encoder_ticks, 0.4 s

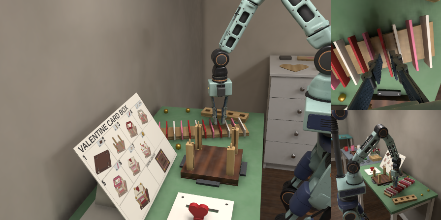R joints 14 34 21 121 -25 29 91, 437 27 889, 0 0 -100, -91 -42 0, 21. Torso joints 407. Base. Camera 125 1183 1464, 41 -82 -40, -90 -42 -6
2212,2439,2290,3427,1763,2376,3084,21,407,0,0,2048

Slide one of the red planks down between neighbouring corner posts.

2191,2476,2263,3425,1736,2339,3107,21,407,0,0,2048
